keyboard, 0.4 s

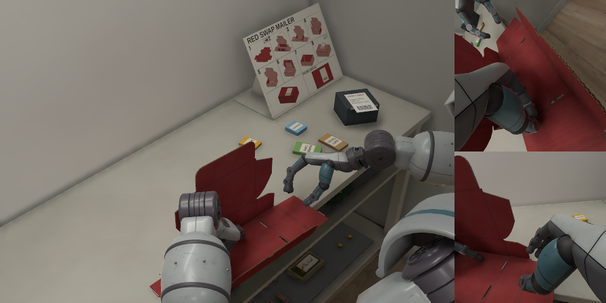R 199 1082 1244, -53 74 -41, -68 -9 72, 49, tips 21 23 153, 30 92 154, 6 93 154. L -43 1129 1038, -34 94 4, -69 -22 -69, 61, tips 20 -34 156, 29 -49 143, 6 -181 134. Base. Camera 1154, 0 60 80, 100 0 0

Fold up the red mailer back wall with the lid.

R> a60 f17 w4 L> x14
